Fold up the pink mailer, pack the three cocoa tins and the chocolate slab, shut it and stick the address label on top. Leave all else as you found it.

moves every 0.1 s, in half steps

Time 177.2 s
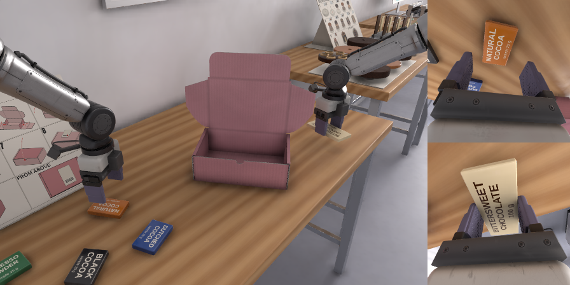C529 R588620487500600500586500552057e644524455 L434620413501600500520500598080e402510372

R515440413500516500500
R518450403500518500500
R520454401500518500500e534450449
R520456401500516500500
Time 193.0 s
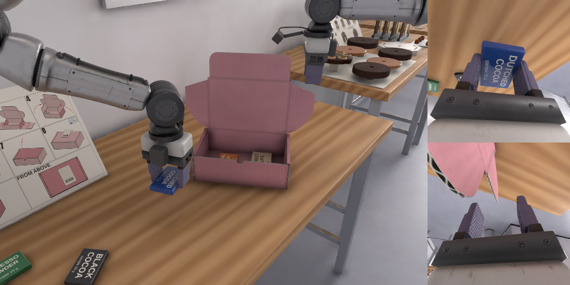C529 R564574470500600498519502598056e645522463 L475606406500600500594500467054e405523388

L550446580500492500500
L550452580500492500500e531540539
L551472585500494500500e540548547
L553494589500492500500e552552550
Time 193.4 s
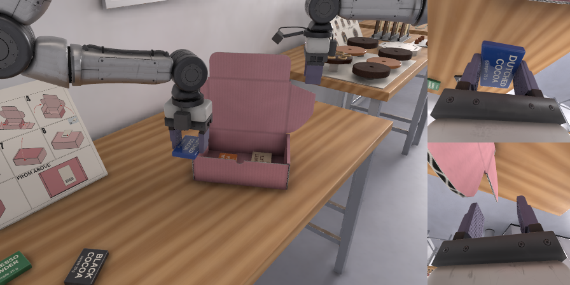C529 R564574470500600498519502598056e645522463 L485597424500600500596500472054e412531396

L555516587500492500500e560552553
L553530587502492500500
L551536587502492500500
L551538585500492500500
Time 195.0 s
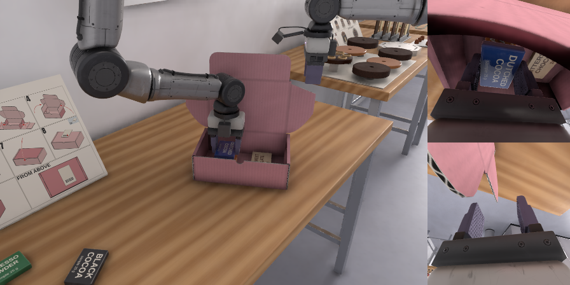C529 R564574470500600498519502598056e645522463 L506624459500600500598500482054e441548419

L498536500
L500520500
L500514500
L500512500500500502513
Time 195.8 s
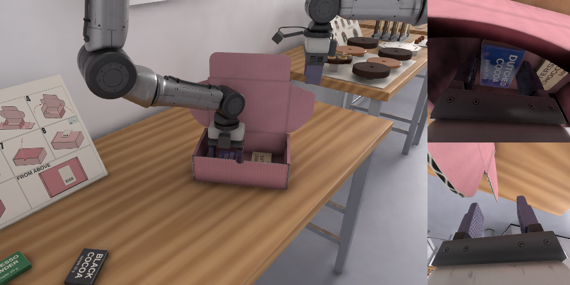C529 R564574470500600498519502598056e645522463 L506630459499600500598501482067e444549420

hold
hold
hold
L500456500500500500513
L498412498
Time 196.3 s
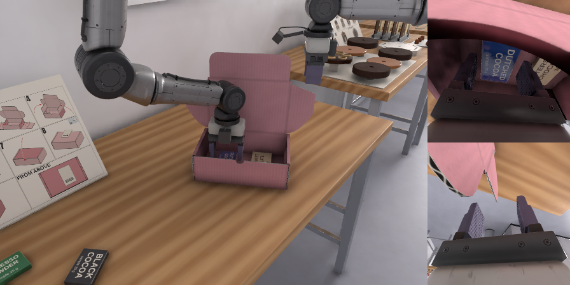C529 R564574471500600498519502598056e645522463 L506624459500600500598500482067e443549420

L487400485e453488482
L476412470e448484476
L458446446500498500500e441478459
L442480425
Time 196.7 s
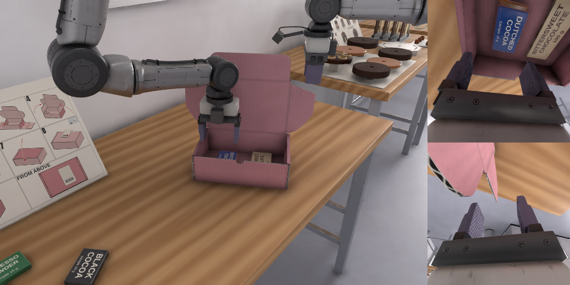C529 R564574471500600498519502598056e645522463 L500609451500600500598500483080e432545414

L433498414
L431504414
L433506416
L435506416500498500500
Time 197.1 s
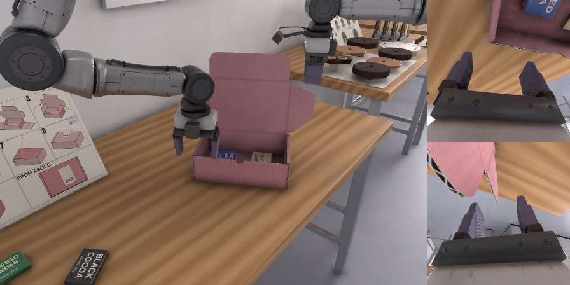C529 R564574470500600498519503598056e645522463 L485610432500600500598500483080e418537400

L435506416
L433506416e445446457
L433504418e447444463
L433504418
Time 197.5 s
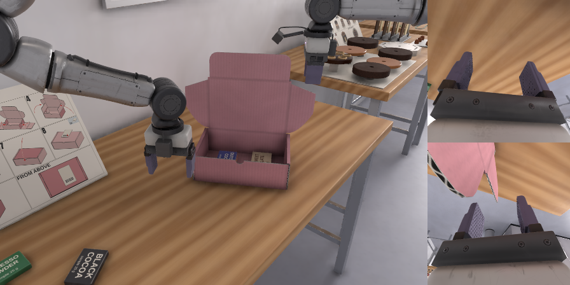C529 R564574471500600498519502598056e645522463 L471611415500600500599500483080e406525390

L435506414500498500500
L435506416
L435506416
L435504418
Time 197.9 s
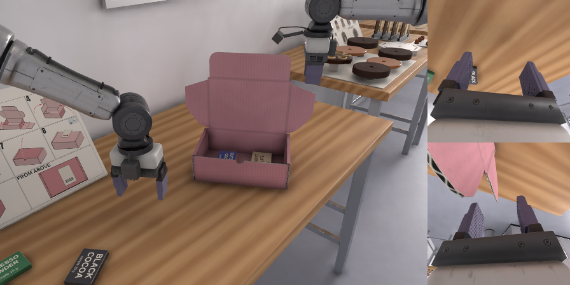C529 R564574471500600498519502598056e645522463 L457612396500600500599500485080e399513382

L435504416
L433506416500498500500
L433506416e481460486
L436510420
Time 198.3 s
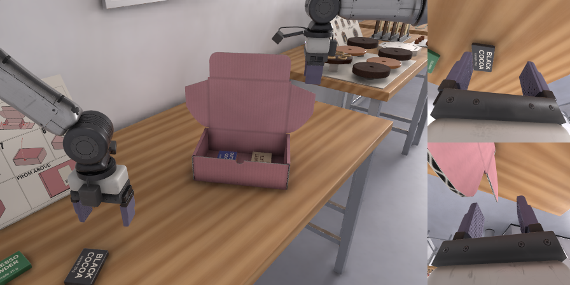C529 R564574470500600498519503598056e645522463 L445613380500600500599500485080e394503377

L445530433
L458548446498498500500
L478536470
hold
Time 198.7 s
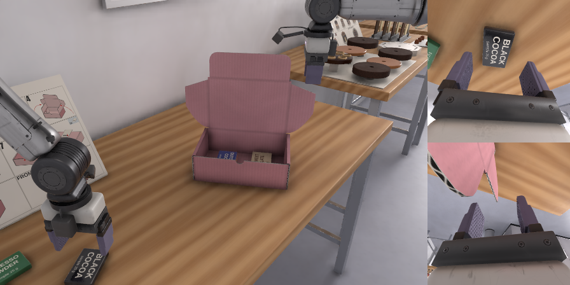C529 R564574470500600498519502598056e645522463 L435620369500600500599500486080e395503375

hold
hold
L500522500
L498544500
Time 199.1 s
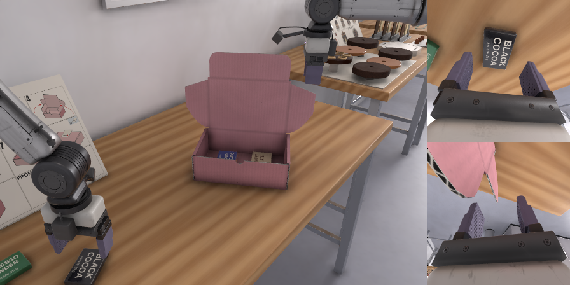C529 R564574470500600498519502598056e645522463 L435623369500600500599500486080e396504374

L500554500500498500500
L500550500
L498540500
L498530500
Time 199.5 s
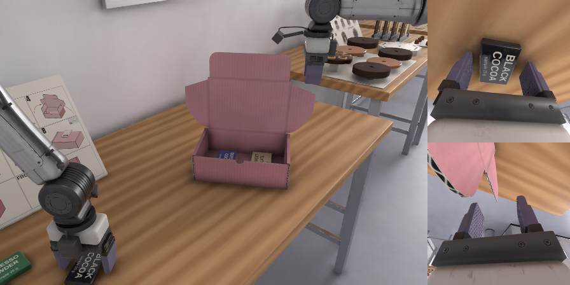C529 R564574471500600498519502598056e645522463 L435633369500600500599500487080e402512374

L500516498
hold
hold
L498500500500500500460
L500500500500500500460
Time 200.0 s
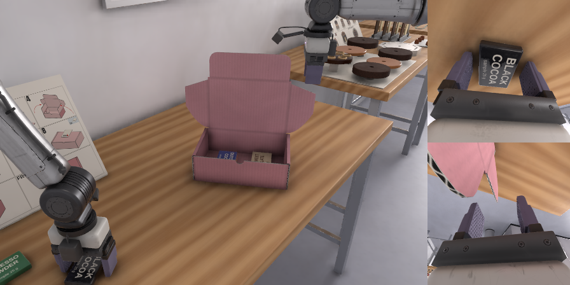C529 R564574470500600498519502598056e645522463 L435635368500600500599500487080e403513374

L500500500500500500460
L500500500500500500460
L500500500500500500462
hold
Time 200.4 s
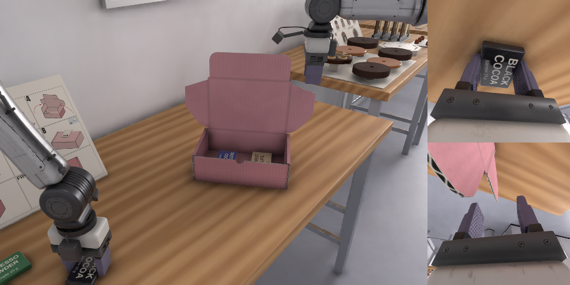C529 R564574470500600498519502598056e645522463 L435635368500600500599500487054e404513374

hold
hold
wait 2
L500456500
L502414502e450440504
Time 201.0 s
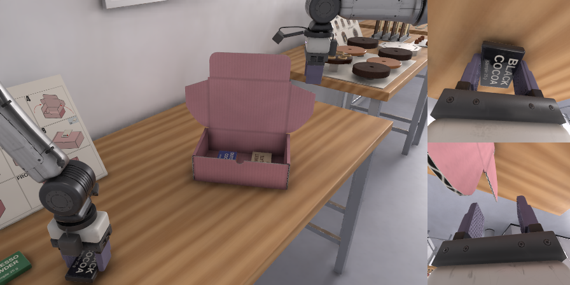C529 R564574471500600498519502598056e645522463 L436631369500600500599500487054e402511374

L503402506e447434508
L516416523
L540446547
L556476571502502500500
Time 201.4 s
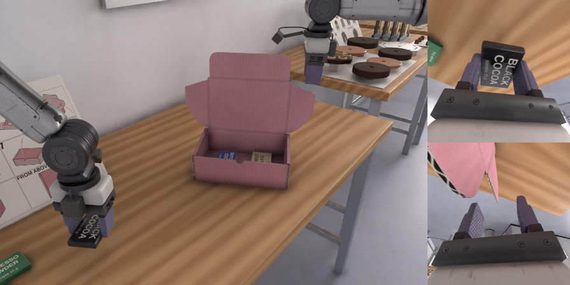C529 R564574470500600498519502598056e645522463 L441613376500600500599500487054e393500376

L565492582
L565496582
L563496582500502500500
L565496582e522550528
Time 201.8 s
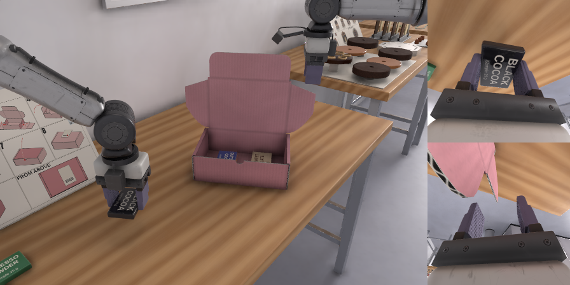C529 R564574470500600498519502598056e645522463 L455612393500600500599500485054e396508379

L565496582
L565496582
L566496580500502500500
L566496580
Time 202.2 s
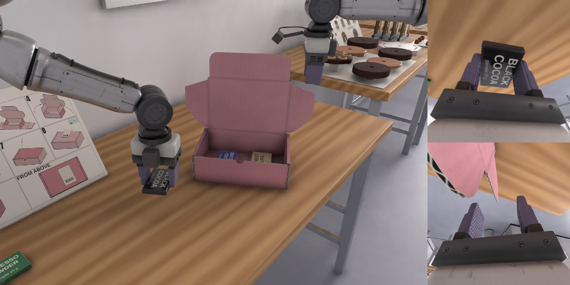C529 R564574470500600498519502598056e645522463 L469611411500600500599500484054e403520386

L563496582
L563496582e544554546
L563496582500502500500
L563496582
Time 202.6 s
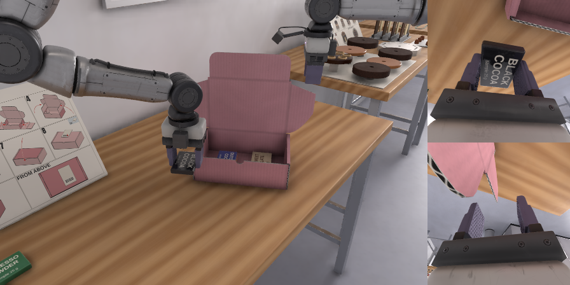C529 R564574471500600498519502598056e645522463 L482611428500600500599500484054e413532395

L566496580
L566494580500502500500
L563496582e557542561
L563496582e559536563
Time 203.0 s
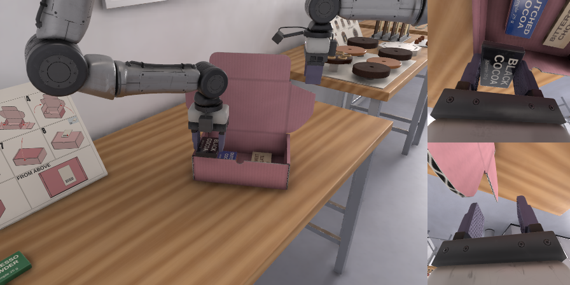C529 R564574470500600498519502598056e645522463 L496610446499600500598501483054e425542406

L566496580e563532563
L562494573500502498500
L538496547
hold
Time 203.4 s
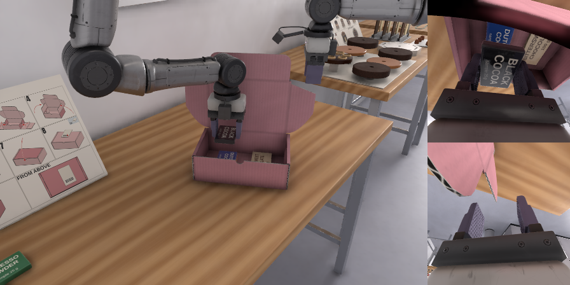C529 R564574471500600498519502598056e645522463 L507609459500600500598500482054e437547418

L498500498
hold
L500504502
L500530504
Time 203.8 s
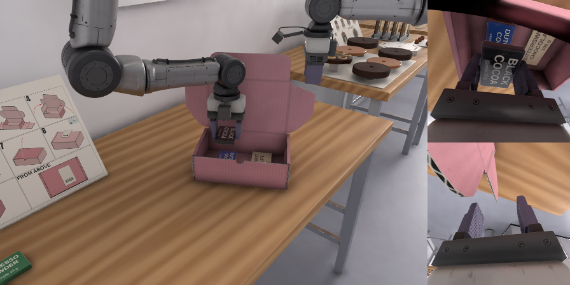C529 R564574471500600498519502598056e645522463 L506610459500600500598500482054e437547418

L500556504
L500568502
L500564500
L500544500
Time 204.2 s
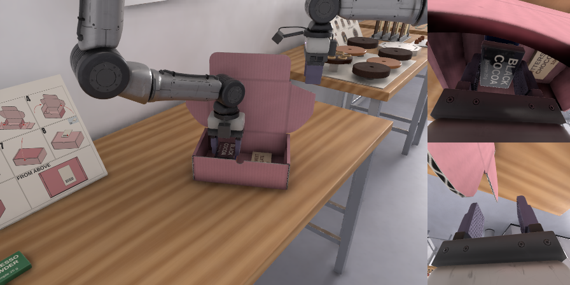C529 R564574470500600498519502598056e645522463 L506624459500600500598500482054e441548419

L500524500
L500514500
L500512500500500502513
hold
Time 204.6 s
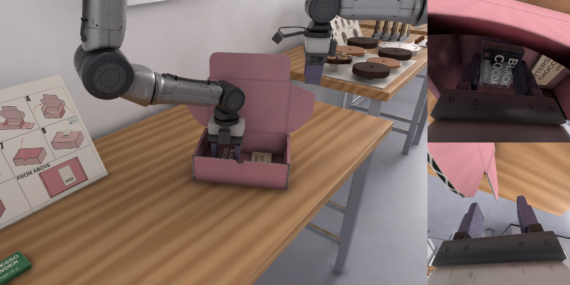C529 R564574470500600498519502598056e645522463 L506627459500600500598500482054e443549419

hold
L500500500
hold
hold
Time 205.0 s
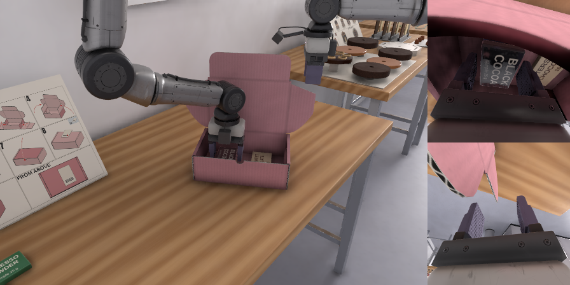C529 R564574470500600498519502598056e645522463 L506627459499600500598501482067e443549419

hold
hold
L500456500500500500489
L498414500500502500500e466490497
L488402503500510500500e455486506
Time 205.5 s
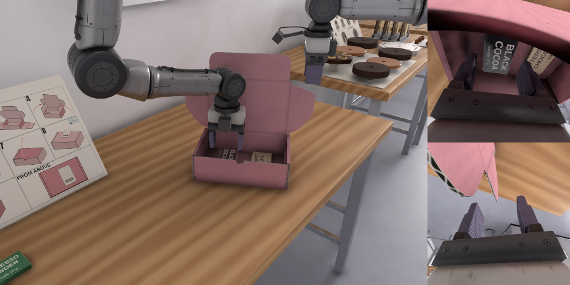C529 R564574470500600498519502598056e645522463 L506618459500600500598500481067e440548419

L477410506500522500500
L473428510498530500500
L469444509498534500500
L467456509498536500500
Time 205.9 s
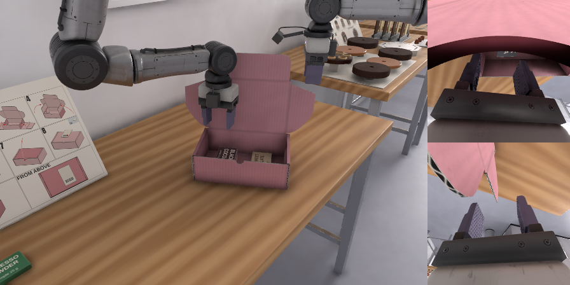C529 R564574471500600498519502598056e645522463 L500601461500600500591500459056e430544422

L465462509500536500500
L467464509500536500500
L467464509498536500500
L467464509498536500500
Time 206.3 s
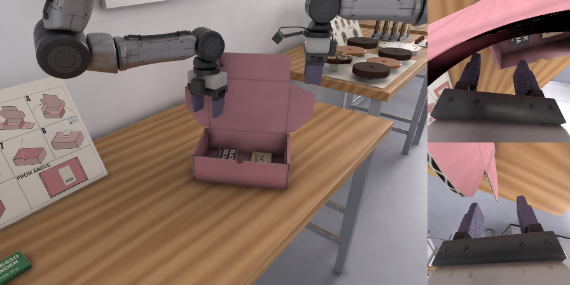C529 R564574470500600498519502598056e645522463 L493593463500600499577499436056e421540427

L467466509500534500500
L467466509500534500500
L467464509498536500500
L467464509498536500500
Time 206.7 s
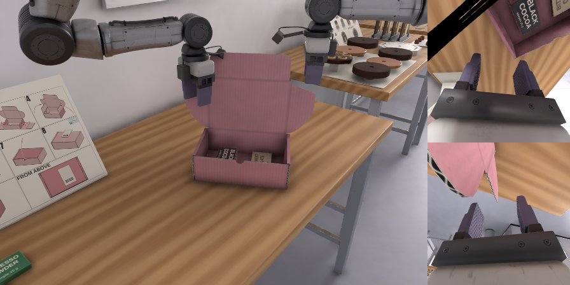C529 R564574471500600498519502598056e645522463 L486585465500600499557499418056e412534432

L469466509498536500500e464466527
L473470514500534500500e467468529
L476472520500534500500
L482476523498536500500
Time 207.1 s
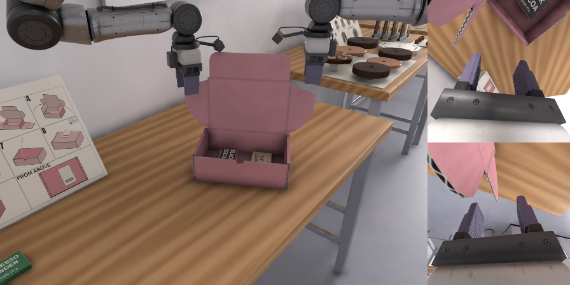C529 R564574470500600498519502598056e645522463 L480578468500600498534499406056e405527438

L490480529498536500500
L495484536500534500500
L501488540500534500500
L507492543498536500500
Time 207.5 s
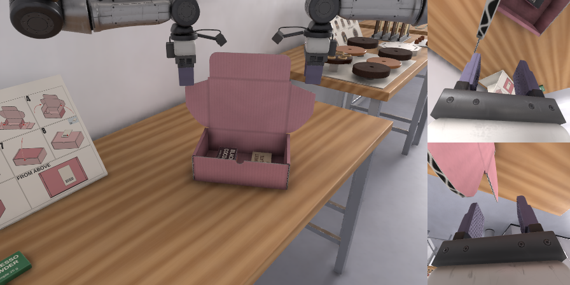C529 R564574470500600498519502598056e645522463 L479575476499600498508498400056e404523446

L508494547498536500500
L510494549500534500500
L510494545500532498500
L506496529500520498500
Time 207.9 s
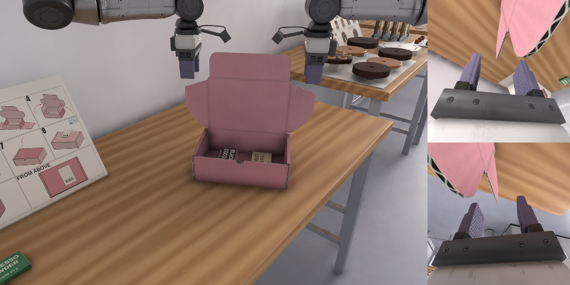C529 R564574471500600498519502598056e645522463 L481574485500600497483497401056e406520455

hold
hold
hold
R500526500 L500526500500500500500
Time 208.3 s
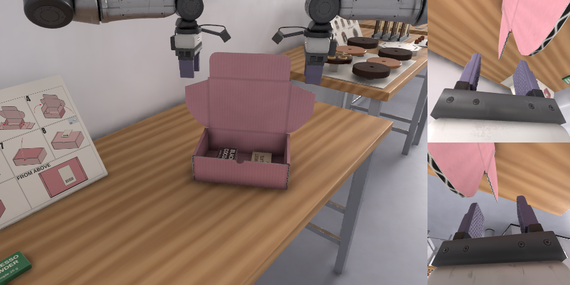C529 R564575471500600498519502598056e645522463 L481574486500600498482498402056e406520456

R500552498 L500552500
R500562494 L502564498500502500500
R500556496 L502556498
R500534500 L500534500
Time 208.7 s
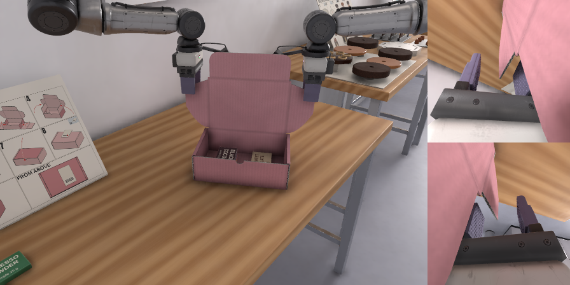C529 R564586470500600498519502598056e643524461 L481586486499600497481497402056e409523454

R500512500 L498512500
hold
R500500500500500500460 L500500500500500500460
R500498500500500500460 L500500500500500500460
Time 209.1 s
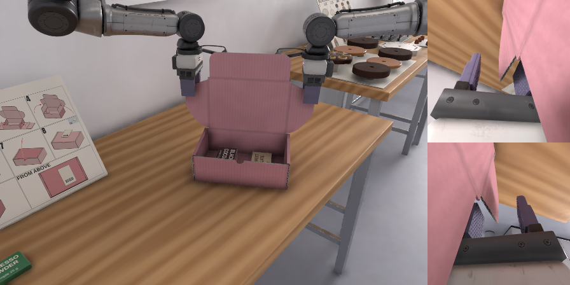C529 R564588470500600498519502598056e643524460 L481588486499600497481497402055e409523454

R500498502500500500460 L500500500500500500460
R500500500500500500460 L500500500500500500460
R500500500500500500460 L500500500500500500460
R500500500500500500463 L500500500500500500467
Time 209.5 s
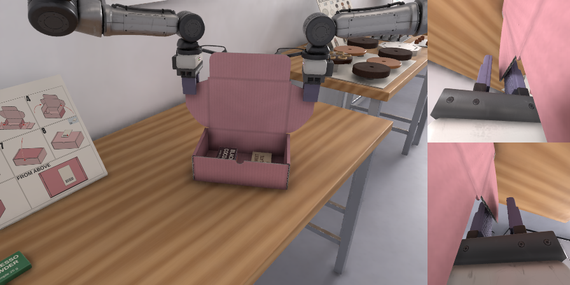C529 R564588470500600498519502598023e643524460 L481588486499600497481497402019e409524454

hold
hold
hold
hold
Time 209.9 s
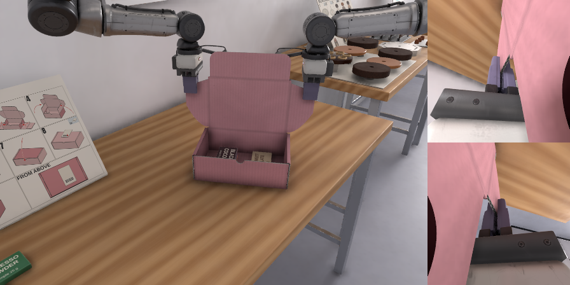C529 R564588470500600497519503598002e643524460 L481588486499600497481497402002e409524454

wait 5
R500498502
hold
hold
hold
R499500492500516500500 L499500492500484500500
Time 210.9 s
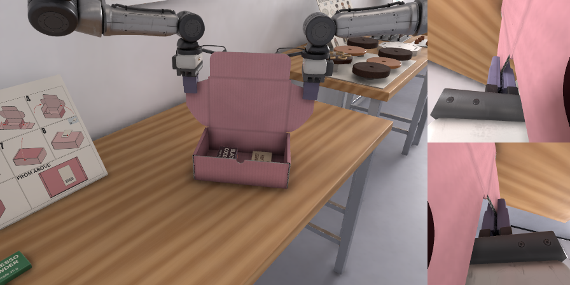C529 R564587470500600497519503598002e643524461 L481588486500600497481497402002e409523454

R495500484502532500500 L499498484502468500500
R494498479502538500500 L500500478502462500500
R492498479502538500500 L500500478502462500500
R489500483502538500500 L502500480502462500500
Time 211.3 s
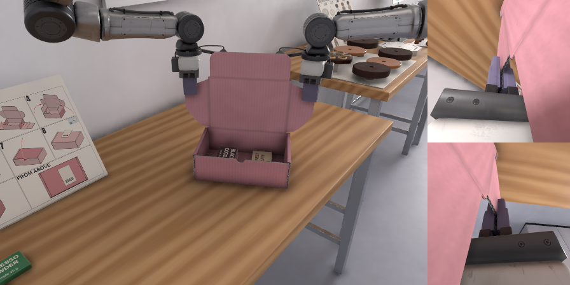C529 R563587466500600499543501590002e642525453 L481587482500600499507499400002e408526448

R490500481502538500500 L502500480502462500500
R489500483502538500500 L504500480502462500500
R487500483504538500500 L506502480502462500500
R487502485504538500500 L508502481502462500500
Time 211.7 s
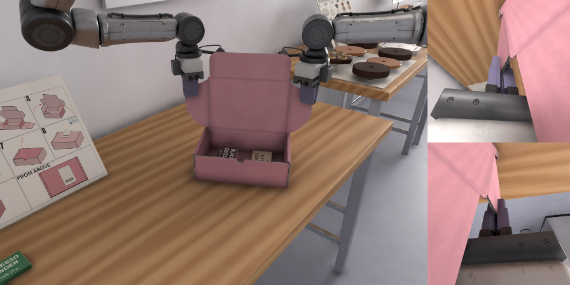C529 R561587463500600501566499575002e639527444 L482587478500600501534501406002e409529441

R485502485504538500500 L508502479502462500500
R485500487504538500500 L508502481502462498500
R483500487504538500500 L510502481504464498500
R483502487504538500500 L512502481504464498500e508512475
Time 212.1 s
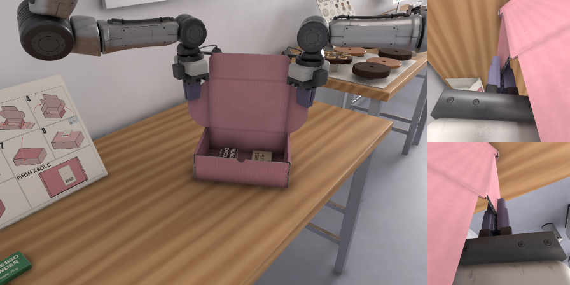C529 R557588460501600504585497553002e634529434 L483588474501600504559503420002e411533434

R483502487506538500500 L512504481504462496500
R483502487506536502500 L511504483504464496500
R481504488506536502500 L513504483506464497500
R481504490508538503500e471504459 L513504483506462497500
